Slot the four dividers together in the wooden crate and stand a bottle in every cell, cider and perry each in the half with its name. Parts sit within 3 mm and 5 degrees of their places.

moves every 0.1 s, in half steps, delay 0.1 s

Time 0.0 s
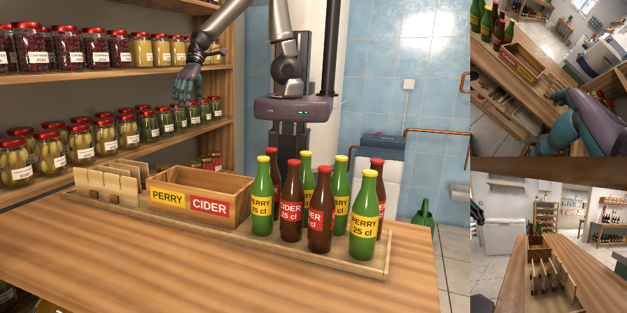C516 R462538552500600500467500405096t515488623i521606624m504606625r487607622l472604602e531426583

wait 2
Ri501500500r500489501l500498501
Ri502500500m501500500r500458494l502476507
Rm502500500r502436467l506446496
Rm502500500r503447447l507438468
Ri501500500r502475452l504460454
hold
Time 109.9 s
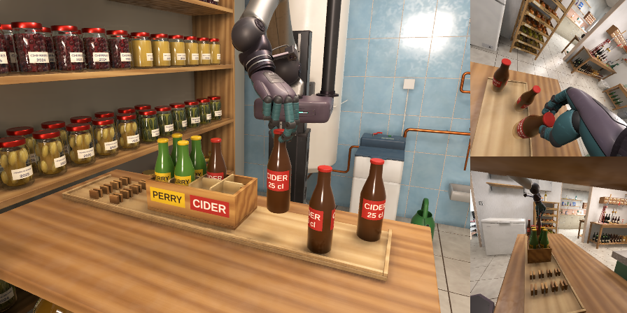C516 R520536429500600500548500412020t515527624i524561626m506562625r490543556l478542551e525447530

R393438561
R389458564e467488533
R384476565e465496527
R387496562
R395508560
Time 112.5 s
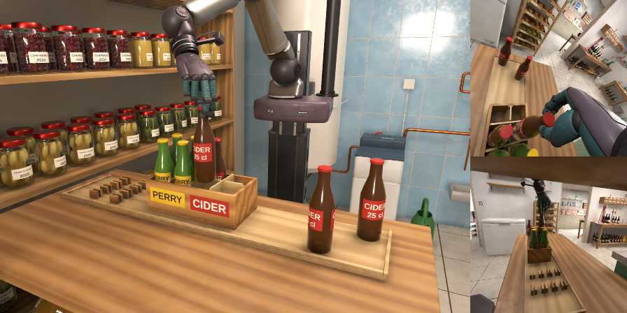C516 R480532451500600499548499412020t515527624i523561625m506562626r490543556l478542551e511446540

R501544502
R500560503
R500572503
R501578504
R502568503
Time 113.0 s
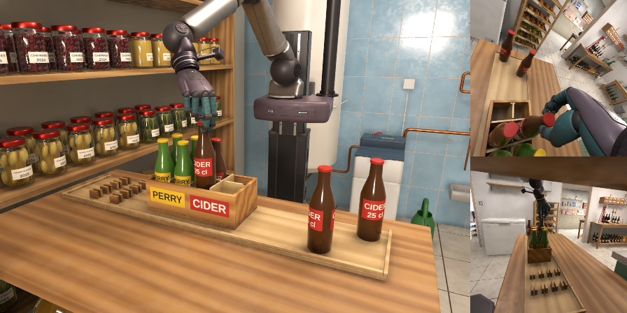C516 R480544451500600499548499412020t515527624i523561625m506562626r490543556l478542551e507450537

R502554503
R501530502
R500512503
hold
hold
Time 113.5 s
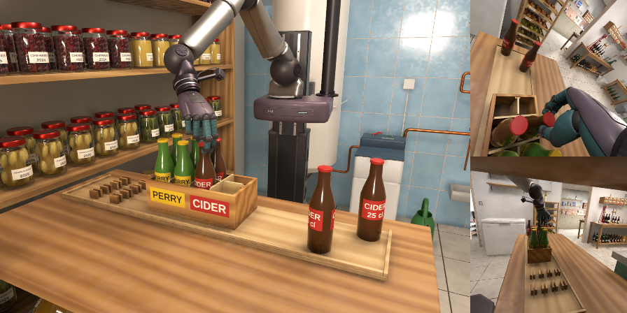C516 R480553451500600499548499412020t515527624i523561625m506562626r490543556l478542551e504453536

hold
R501512502t501517496i499491497m500493497
R501524502t500506499i500497499m500497499
R501516502t500499500i500501500m500501500
R501502504t500497500i500504500m500504500
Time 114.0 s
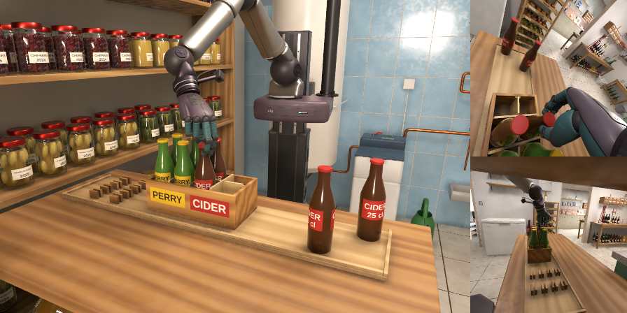C516 R480555451500600499548499412021t515526624i524561625m506562625r490543556l478542551e503454535

R501490502t500495500i500506500m500505500
R502480503t500490500i500514500m500513500r500498504l500498504
R502464503t500493500i500511500m500510500r500499503l500499503e516486501
R506448501t500498500i500507500m500506500r500498507l501498506
R522432489i500501500r500499504l501499503
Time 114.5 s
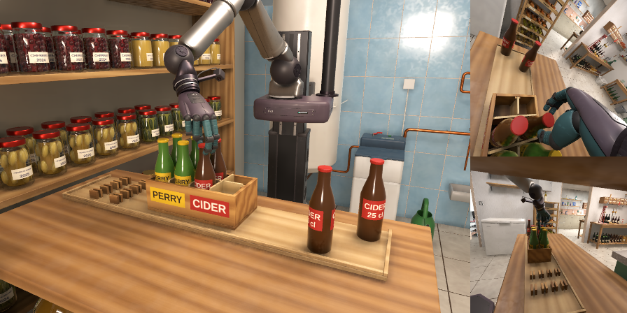C516 R480552451500600499548499412042t515517624i524574625m506575625r490541559l478540553e505452536

R544430476l500500502
R573450458r500500502l500500502
R594476446r500500502
R605494438
R609500435r500500502l501500502
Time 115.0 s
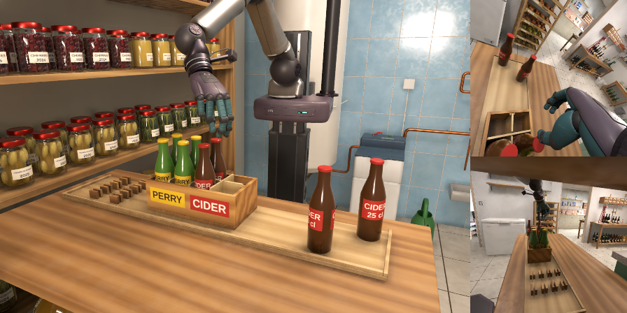C516 R493541443500600499548499412040t515519624i524574626m506574625r490540564l478539558e514448534

R608502438r500500502
R608504438500500500500
R608504438
R607506437e556520455
R607506437500500500500
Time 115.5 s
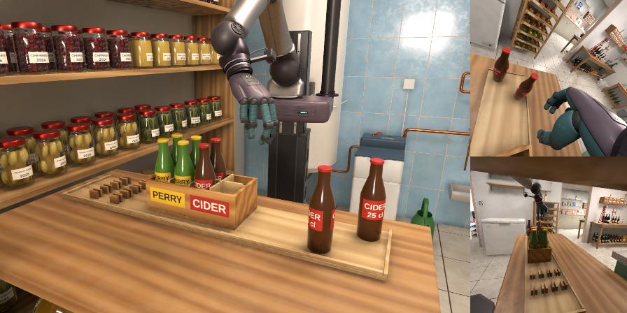C516 R517542428500600500548500412040t515519624i524574626m506574625r490540566l479539559e524451526

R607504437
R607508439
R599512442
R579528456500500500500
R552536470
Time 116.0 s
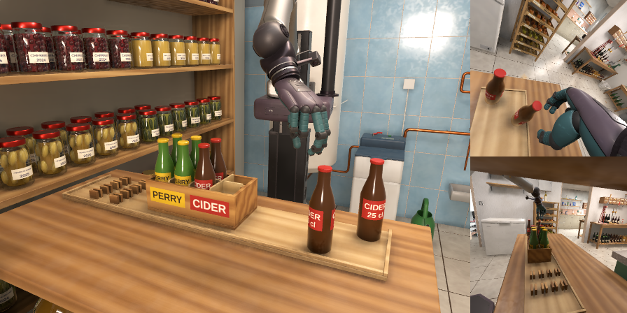C516 R539544414500600500548500412040t515519624i524574626m506574625r490540566l479539559e536457516

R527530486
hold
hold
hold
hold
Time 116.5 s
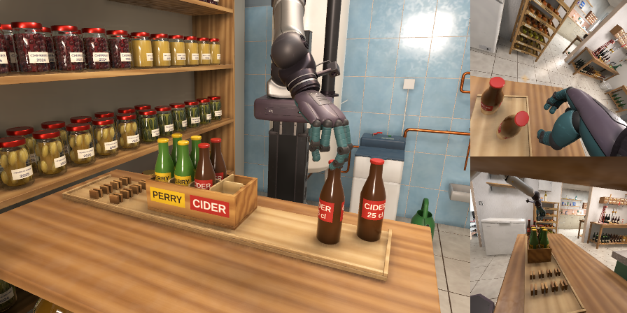C516 R545549411500600500548500412040t515519624i524574626m506574625r490540566l479539559e537460514

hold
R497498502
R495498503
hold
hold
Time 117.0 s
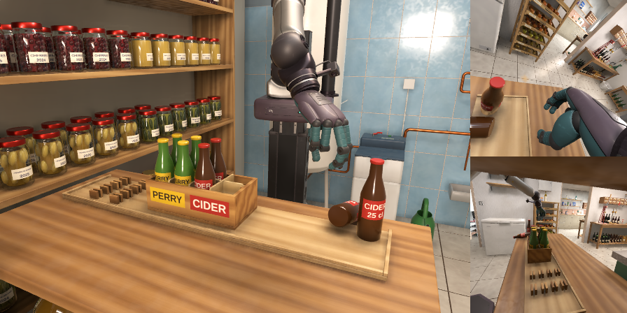C516 R544549411500600500548500412040t515519624i524574626m506574625r490540566l479539559e537460514

hold
R521486512
R548476523
R583468534
R604470544
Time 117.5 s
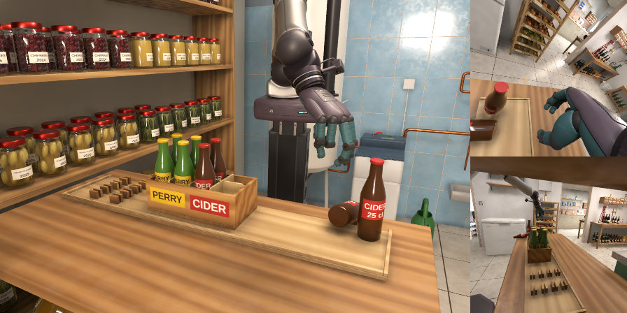C516 R551546414500600500548500412040t515519624i524574626m506574625r490540566l479539559e541456516

R618482549
R619496551
R596518542
R566532531
R533530519
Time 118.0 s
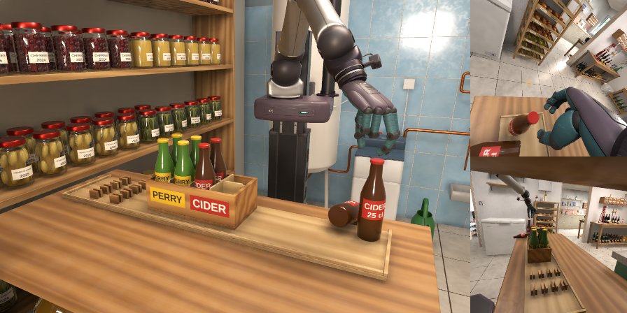C516 R575548423500600500548500412040t515519624i524574626m506574625r490540566l479539559e551450522

hold
hold
R500498503500500500500
hold
hold
R500510503t500505500i500495500m500495500
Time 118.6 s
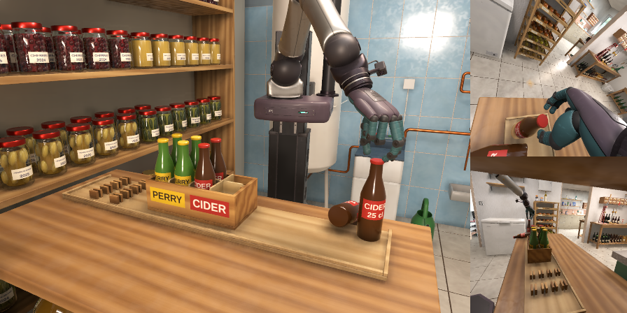C516 R576549424500600500548500412040t515519624i524574626m506574625r490540566l479539559e552451521

R500522503
R500534503t500505500i500494500m500495500
R498536501t500505500i500494500m500495500
R498526501t500504500i500494500m500495500
Rt500504500i500494500m500495500
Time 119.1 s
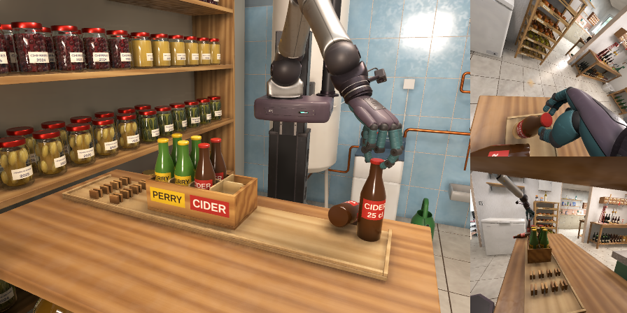C516 R576555423500600500548500412027t515525625i524567626m506568626r490540566l479539559e551454519

Rt500502500i500494500m500495500
Rt500500499i500499500m500495500
Rt500502500i500498500m500499500
Rt501511498i499495498m500496498r500500499l500500499
Rt502519495i498491497m500493496r500500497l500500497
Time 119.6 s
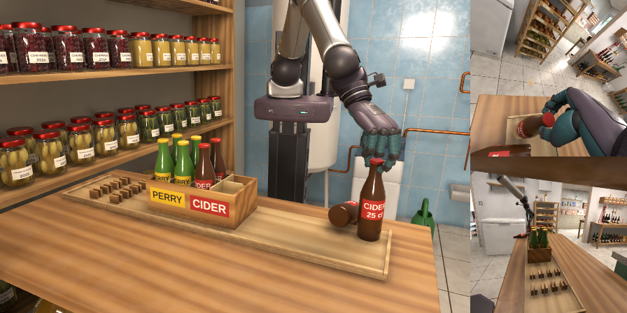C516 R576556423500600500548500412023t515525625i524563626m506563626r490540566l479539559e551454518

Ri498491497
Rt501518495i498490497m500492497r500500497
Rt501517495r500500497l501501498
Rl501501498
R500496503r500500497l501501498
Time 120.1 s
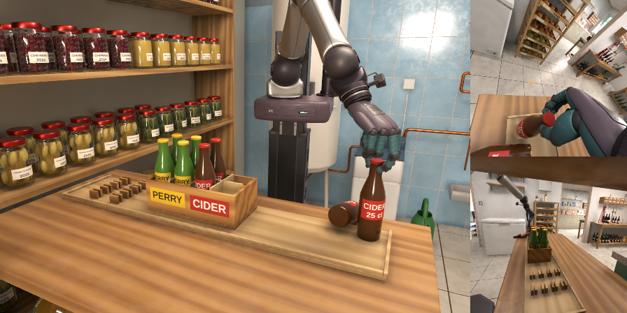C516 R576556423500600500548500412020t515528624i524562626m506563625r490540561l479540556e551454518

R500486503r500500497l500500498e512496504
R502472503
R508448504t502518495m500491496r500501497l500500498
R512424506t502520494i498489497m500490496l500501498
R502406513t502522493i498488496m500489495
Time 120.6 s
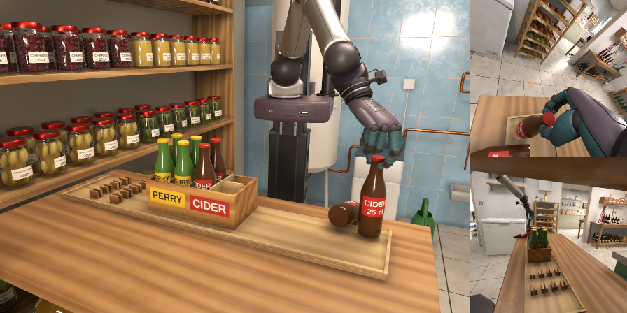C516 R577551424500600500548500412020t515528624i524562626m506563625r491541558l479540553e554451521

R488404521t502524492i498487496r499501499l500501499
R463412531m499489495l500501499
R438424541r499501499
R411440548
R393452553
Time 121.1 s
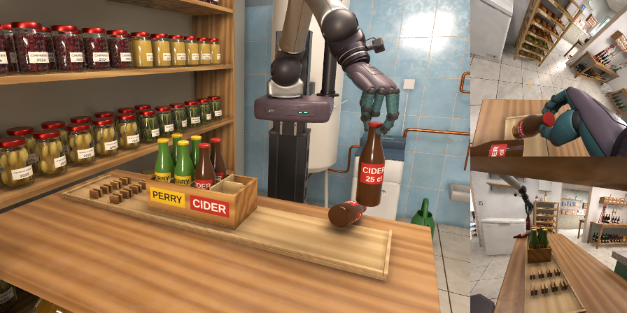C516 R571533429500600500548500412019t515528624i524562626m506563625r490542556l478542551e550441532

R382468554
R377478555
R374486555e457482536
R373492556
R372496554
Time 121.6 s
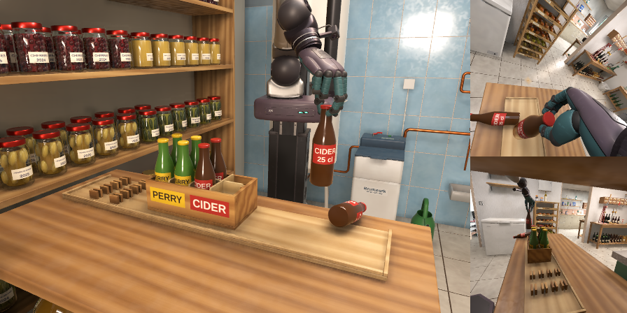C516 R542528441500600500548500412019t515528624i524562626m506563625r490542556l478542551e539436542

R372498554
R372500551
R372502551
R378502549
R387502545
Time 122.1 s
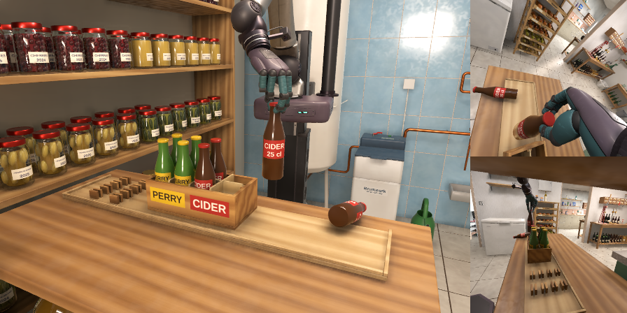C516 R518529451500600500548500412019t515528624i524562626m506563625r490542556l478542551e529435546

R411500536
R434500527
R464498515
R484498509
hold
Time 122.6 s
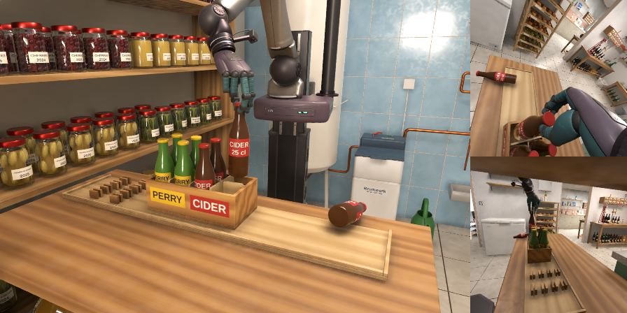C516 R501530458500600500548500412019t515528624i524562626m506563625r490542556l478542551e524436547

hold
hold
hold
hold
R501496502
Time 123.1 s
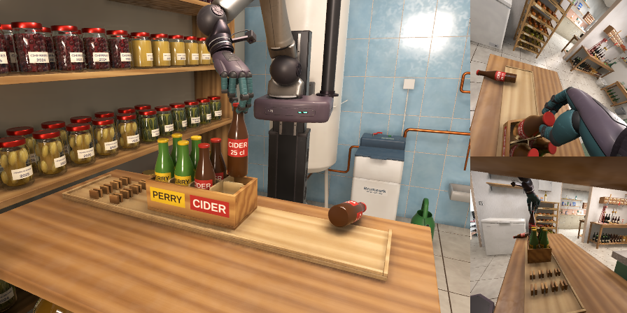C516 R501530458500600500548500412019t515528624i524562626m506563625r490542556l478542551e524436547

hold
hold
R502502503
R501510504499500498500
R501520504
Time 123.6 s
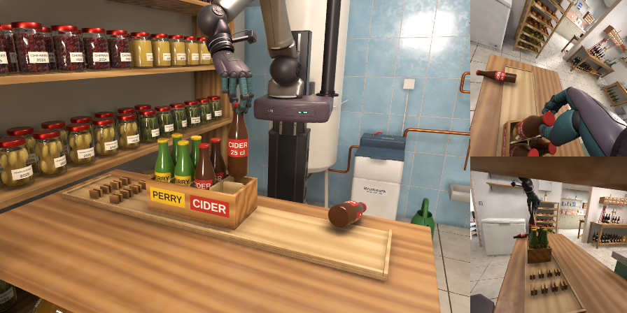C516 R502530458500600500548500412019t515528624i524562626m506563625r490542556l478542551e524436547

R500530503
R500546503e491514480
R502562503
R502574503
R500576503
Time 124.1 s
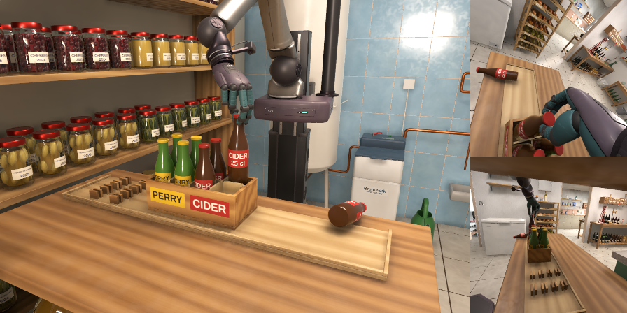C516 R502540458501600500548499412019t515528624i524562626m506563625r490542556l478542551e521439543

R500568503t501523492i498487495r500501500
R500554503
R501532502
hold
hold
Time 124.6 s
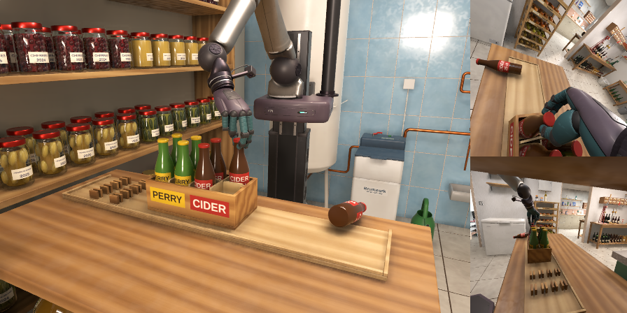C516 R502553458501600500548499412019t514528624i525561625m506563625r490543556l478542551e516444539

hold
R500512503t502517495i498491497m500491496
R500522503t500506499i499497499m500497499
R500514503t500499500i500501500m500501500
R500502503t500497500i500503500m500504500
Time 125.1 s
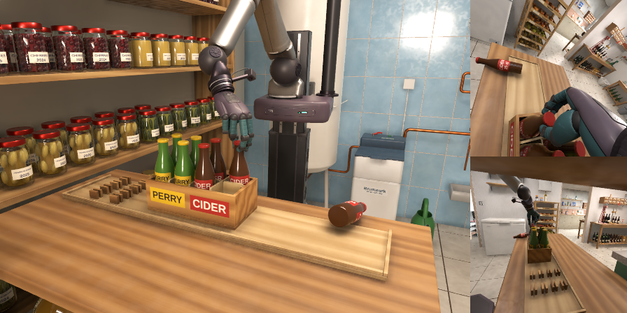C516 R502554458501600499548499412020t515527624i525561625m506563625r490543556l478542551e515444538

R500492503t500495500i500505500m500506500
R500482503t500490500i500513500m500512500r500500503l501498502
R501462504t500493500i500514499m500509500r500499504l500499503
R505440504t501496500i499508500r500498507l501498506
R535430505497496502500t501500500i499501500l500499503
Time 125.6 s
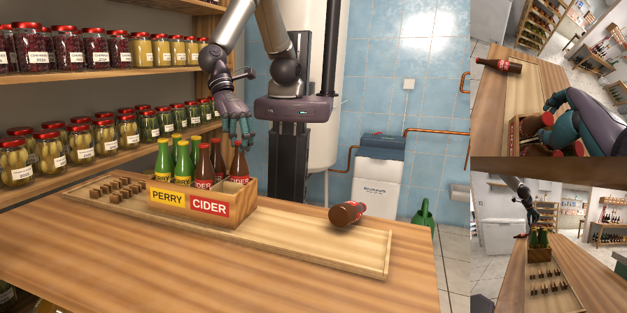C516 R502551458501600500548499412042t514518624i525575625m506574625r490542559l478541553e518442540

R569434508495492503500m501500500r500500504
R602456509496488505500t500501500r500500502l500499503
R612478509496488505500r500500502l501499503e552474522
R602502509496486505500
R586516508495486506500r500499501l500500502
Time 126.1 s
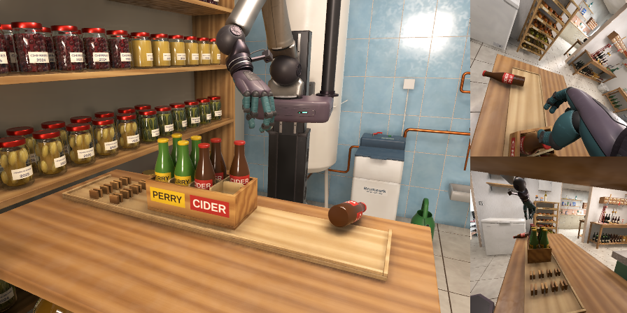C516 R519541459498600497553499415041t515519624i524575625m507575625r490541565l479539558e528435547

R585532509495486506500r500499501
R595548509495486506500
R610562510495484506500
R616568511493484507500
R619570512493482507500l501500500
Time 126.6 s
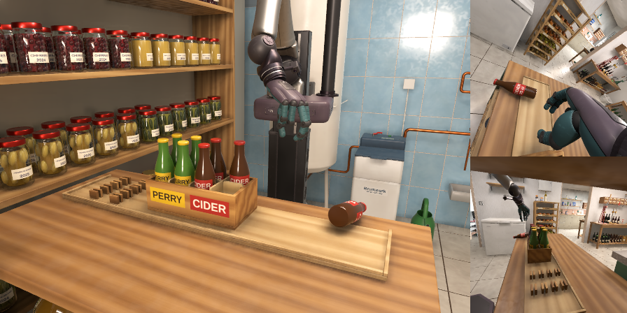C516 R539550460493600493563498422040t515519624i524574625m507575625r490540566l478539560e529437544

R619570512493482507500
R620570511493482507500
R619570512493482507500
R619568512493482507500
R614568512493482507500
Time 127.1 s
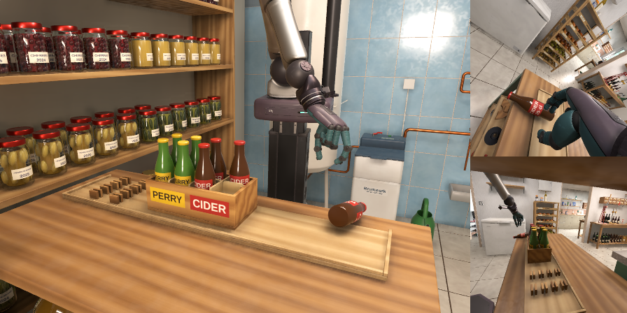C516 R565566461489598487573499431040t515519624i524574625m507575625r490540566l479539560e520448531

R602574509493484507500e438624412
R585584506493488505500
R557586504495492503500
R530578504
R512552504
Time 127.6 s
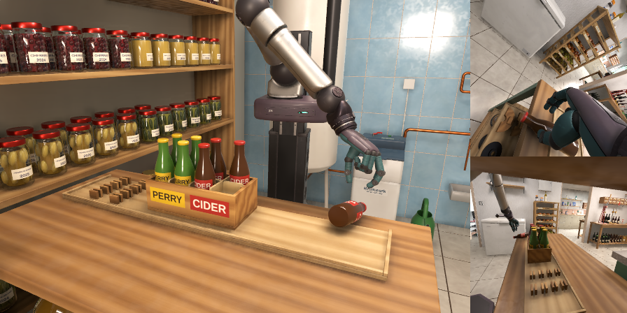C516 R584584462485597482579500439040t515519624i524574625m507575625r490540566l479539560e511473514

hold
hold
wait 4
R497498502
hold
hold
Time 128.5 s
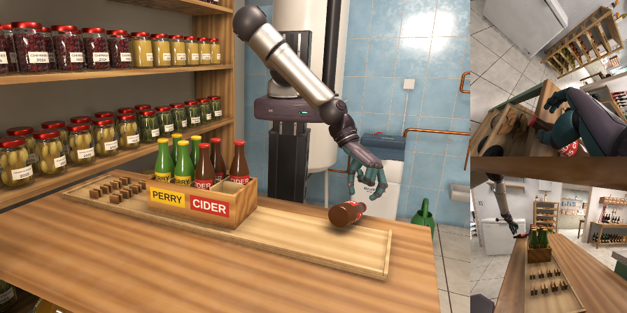C516 R585589462486597482579500439040t515519624i524574625m507575625r490540566l479539560e510477512

R496514501
R493528497
R491542494502500499500e484548487
R492542496e482552488
R494536495e486544490
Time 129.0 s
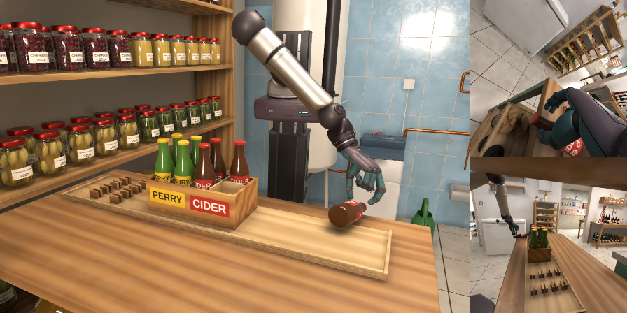C516 R584594461486597482579500439040t515519624i524574625m507575625r490540566l479539560e508484511

R496526498e493532493
R496514498e495520496
Re499508498
hold
hold
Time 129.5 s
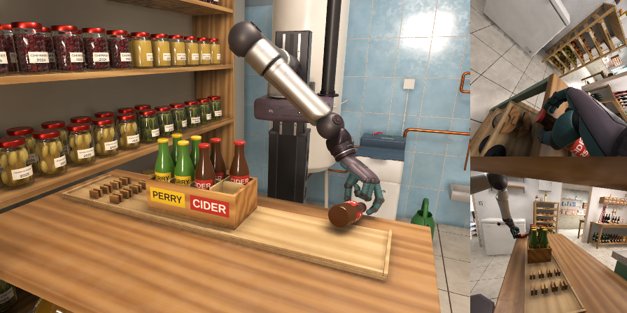C516 R583598460486597482579500439040t515519624i524574625m507575625r490540566l479539560e507488510

hold
Rt500505500i500495500m500495500
hold
Rt500505500i500495500m500495500
Rt500505500i500495500m500495500
Rt500504500i500495500m500495500
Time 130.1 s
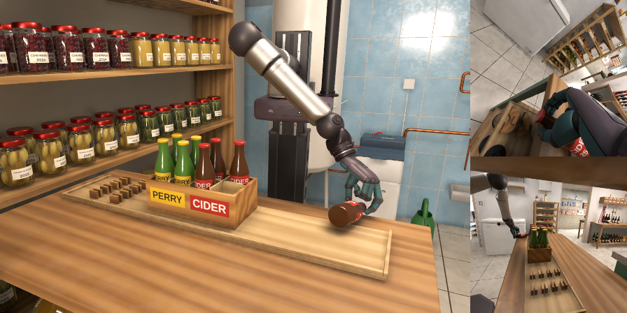C516 R583598460486597482579500439030t515524624i524569625m507570625r490540566l479539560e507488510

Rt500504500i500494500m500495500
Rt499500500i500494500m500495500
Rt500504499i499498499m499499499
Rt501512497i499496498m499497498r500501498l500500498
Rt502519494i499495497m499495497r500500497
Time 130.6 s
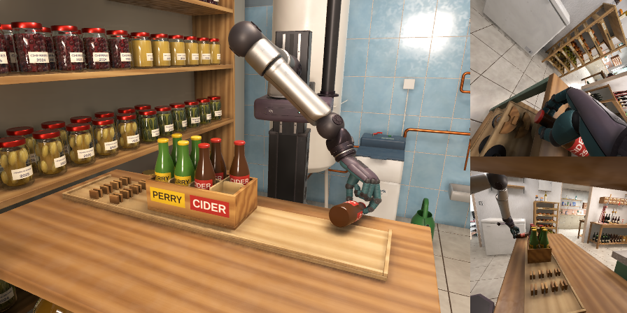C516 R584598460486597482579500439024t515525625i524564626m506565625r490540566l479539560e507488510

Rt502518495i499493498m500493498l501500497
Ri499491498m500492497r500500497l501501497
Rt501515496r500500497
Rt500515496l500500498
Rr500500497l500500498
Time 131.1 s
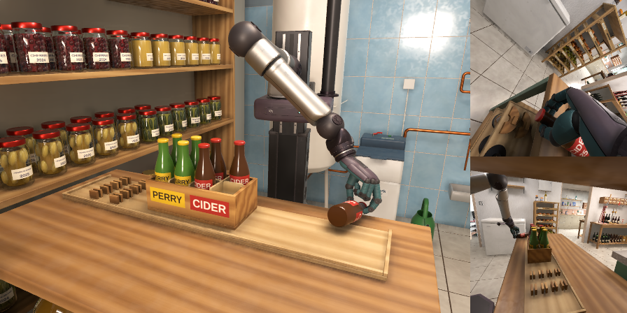C516 R583598460486597482579500439022t516528624i524565625m506565625r490540561l479540556e507488510

hold
Rm500493498r500501497l500501498
hold
Rr500501498l500501498
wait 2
R497490502505500494500t500516495r499501499l500501499
R496482501514500488500
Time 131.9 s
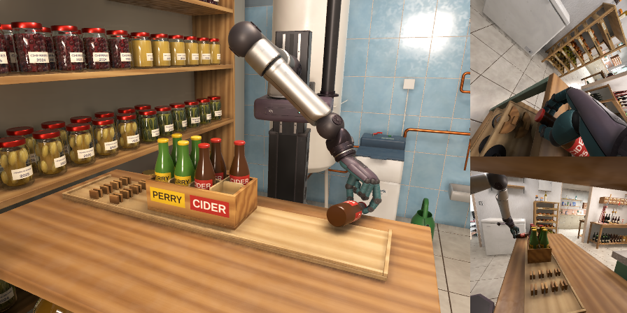C516 R583598460487598483579500439022t516528624i524565625m507565625r490541557l478541552e506488510

R493470497525498480500
R493460493530498476500t499516495r500502499
R491444487523500481500
R491432484
R487426485
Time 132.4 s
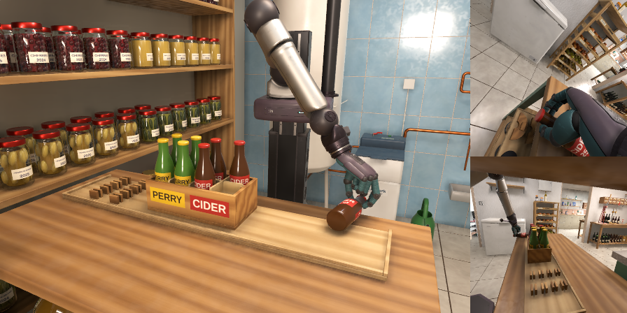C516 R583591460500600499579500439022t516528624i524565625m507565625r490543556l478542551e526466512

R482424481
R475420476
R471420469
R467424464
R464428459t501515496i499493498m499491496
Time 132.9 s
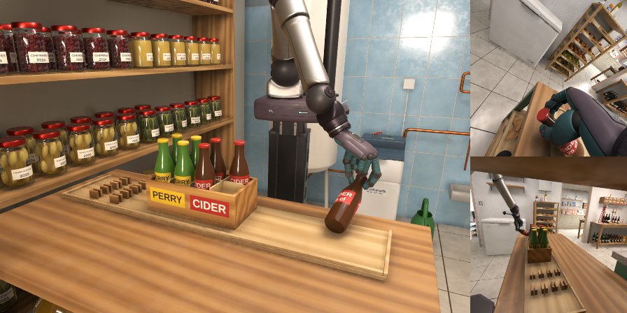C516 R577573453500600500579500439020t514529624i524563625m507566626r490543556l478542551e538453520

R459434453
R456440448
R451448444
R448454441t501514496m500488495
R446464438e499518481
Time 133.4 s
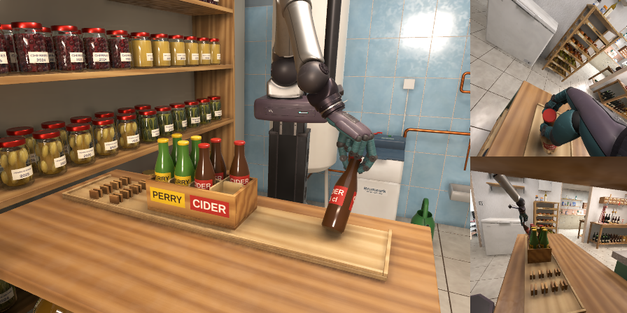C516 R568561441500600500579500439016t515531623i523559624m506566625r490543556l478542551e540451522

R445470436e497524475
R448478441e493530473
R453484447e492532474
R459490456t500511497i499498500e490532475
R465494461497500500500e491530477
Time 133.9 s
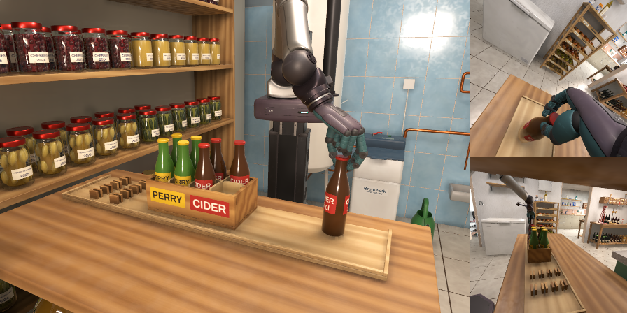C516 R558557430500600500579500439012t516534623i523557623m507565625r490543556l478542551e539457516

R471496469
R479500478t499511497i500498499m499487495
R486500488
R493500497
R497502502t501507498i500498500m500499501
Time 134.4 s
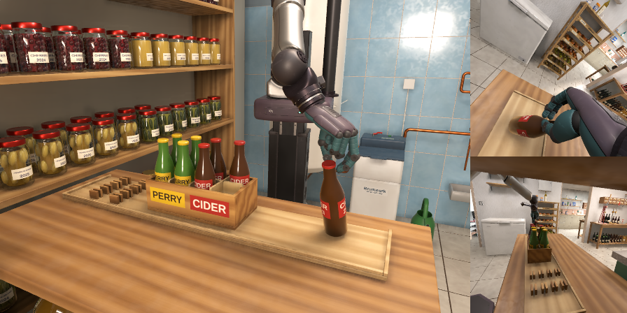C516 R553557423500600499579499439000t515543621i522554623m506553621r490543556l478542551e537461514

hold
R500500503t500494503i501503502m500502504r500497510l501497509
Rt499495504i501501502m500500503
Rm500499502
Rt500501502i500498501m500496501l500500502
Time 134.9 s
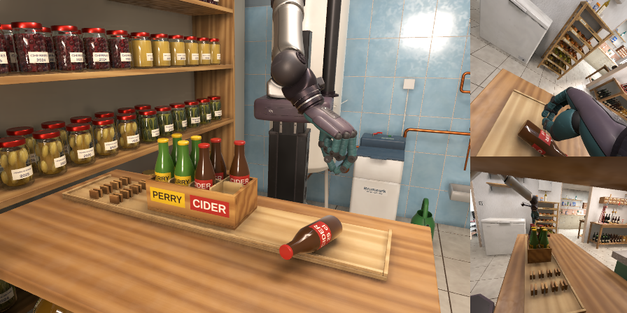C516 R553558424500600499579499439001t515539624i524556625m506555625r490540564l479539559e537461514

R494502499t500490500i500509500m500510500r500500501
R482512486498502501500t500480500i500519500m500521500
R468526469497504502500
R450542450493508505500m500512500
R439554438493508507500
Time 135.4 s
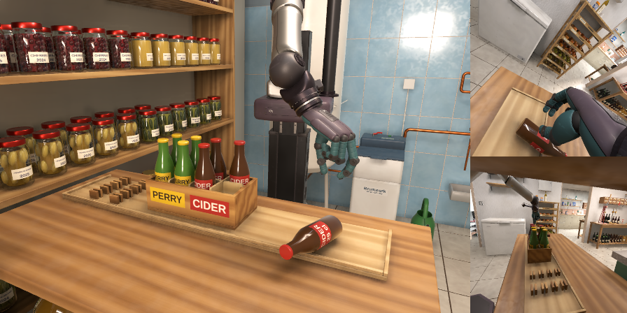C516 R550560420499600498579499438036t515522625i524573625m506573625r490540566l478539560e535466510

R431560431491510509500
R432560428491510509500
R432560428490510507500
R434556431492508506500
R441550441492508506500
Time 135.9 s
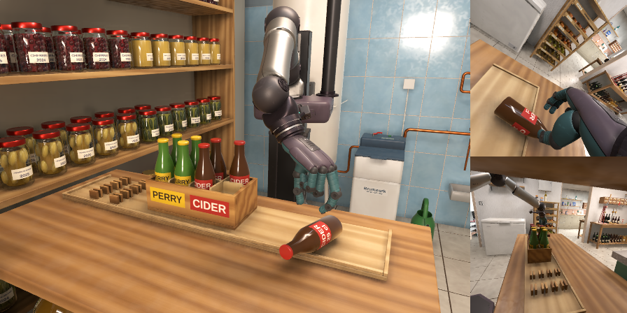C516 R535573404493600493574500433040t515519625i524574625m506574625r490540566l478539560e531486501

R456536455493506505500
R475520476
hold
hold
hold
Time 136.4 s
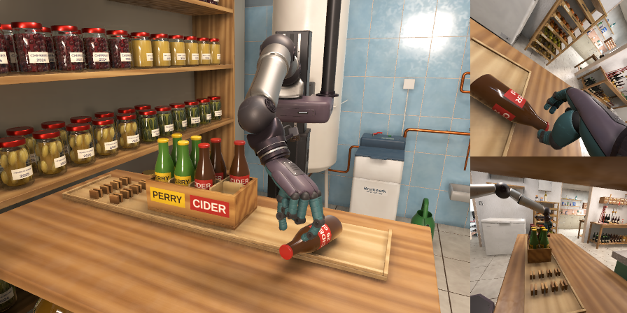C516 R528580396491599490572500431040t515519625i524574625m506574625r490540566l478539560e529497499

hold
hold
R497514502498502501500
R496528501
R496542501
R494540499
